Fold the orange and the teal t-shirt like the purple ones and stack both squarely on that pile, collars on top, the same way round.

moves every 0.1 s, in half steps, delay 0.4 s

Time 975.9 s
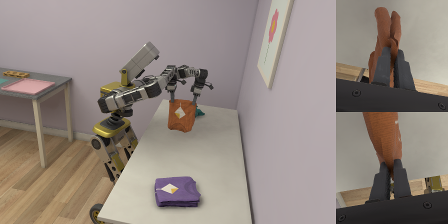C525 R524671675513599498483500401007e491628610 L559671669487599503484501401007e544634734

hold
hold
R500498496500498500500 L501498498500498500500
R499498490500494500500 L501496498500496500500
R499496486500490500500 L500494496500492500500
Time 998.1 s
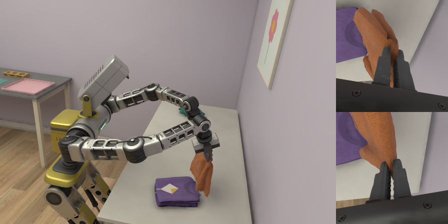C525 R563672510532593518593466512006e481643477 L558672545536593491592463488006e493630605

hold
hold
hold
R500504500 L500504500
R500508500 L500508500
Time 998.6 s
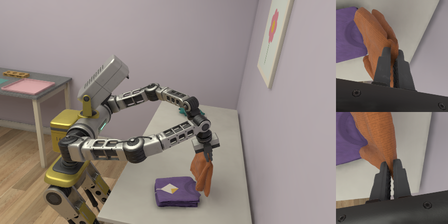C525 R563672510532593518593466512006e481643477 L558672545536593491592463488006e493630605

R500514500 L500514500
R497516501 L499516502
R496522500 L497520501
R496524500500498500500 L496524500
R494526499 L494528499
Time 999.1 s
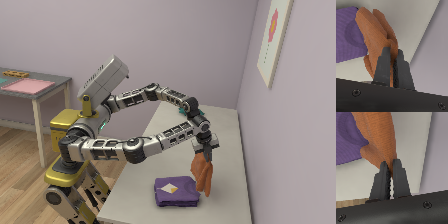C525 R563673510532593518593466512006e481644477 L558673545536593490592463488006e493630606

R492528498 L492528498
R489528498 L491526499
R489526498 L489526498
R485524498 L485526498
R481524496 L481524496
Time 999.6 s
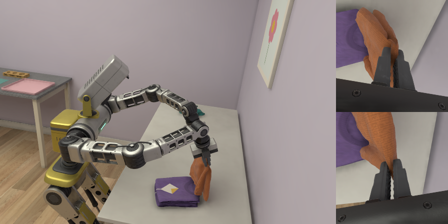C525 R561680510532593518593466512006e480647473 L557680545536593491592463488006e494632607

R479522497 L479520497
R477520496 L478518499
R476516498 L476516498
R474514497 L475514495
R474512497 L474512497
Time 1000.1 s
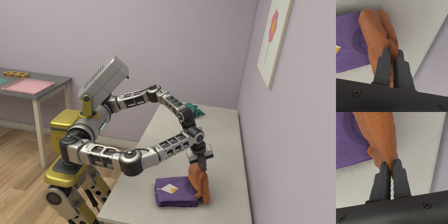C525 R557687509532593518593466512006e479651467 L553687544536593491592463488006e494634610

R472512496 L471512497
R472512496501500498500 L471512497
R472510496 L471510495501500498500
R471510495 L471508495e495486501
R470508496499498497500 L472508496
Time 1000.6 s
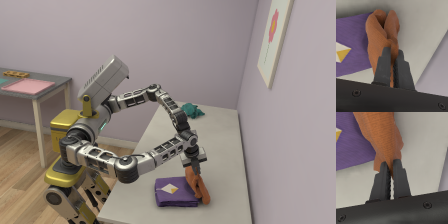C525 R551691509532593518593466512006e475654460 L546691544536593491592463488006e494633613

R472508496 L472508496
R472508496 L471508497501498498500
R474508497 L474506497
R476506498 L477504496499500497500
R479504497501500498500 L479504497
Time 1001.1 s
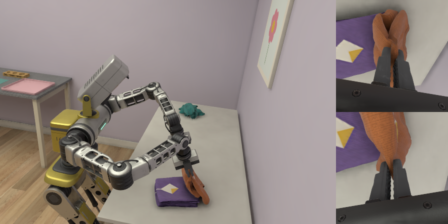C525 R543694508534592519592464512006e470656453 L538694543537593491592462488006e493631614

R483504497 L482504499
R488502497 L488502497
R491502499 L492502498
hold
L498500499
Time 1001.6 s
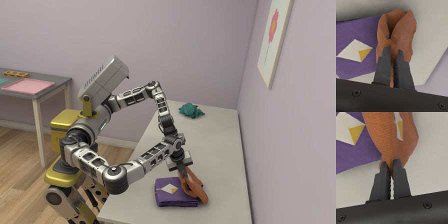C525 R536695507535592519592463512006e467657448 L532695542538592491591461488006e492630615

hold
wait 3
Le504510505
Le509524508
Le511530509
R497502498 L497502501
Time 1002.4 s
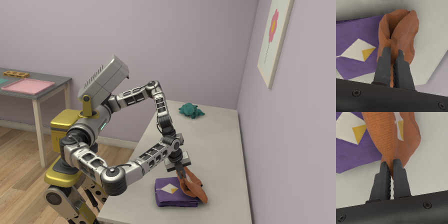C525 R535696507535592519592463512006e465657446 L530696541538592491591461488006e492629615

R494502499499500497500 L493504500501500498500
R489506498 L489506498
R486508496 L485508498499500497500e502508501
R481510496501500498500 L480512495e517564510
R480512498 L480512498501500498500e525604512
